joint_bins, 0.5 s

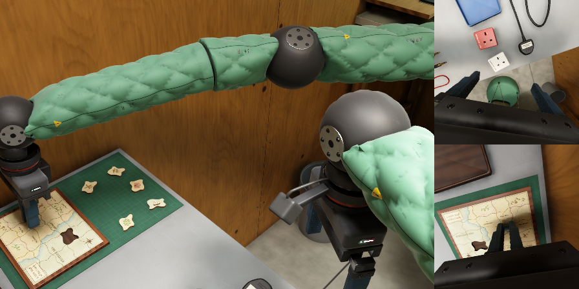R joints 94 7 -115 22 -63 77 -21, 1139 -187 24, 10 7 -99, 54 -84 0, 12. L joints 96 40 -82 114 98 -99 75, 682 100 166, 0 0 -100, 0 -100 0, 110. Torso joints 508. Camera 893 420 634, -14 -77 -62, -98 18 1

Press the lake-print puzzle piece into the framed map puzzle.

126 127 128 126 128 127 127 29 128 128 128 128 128 128 128 255 128
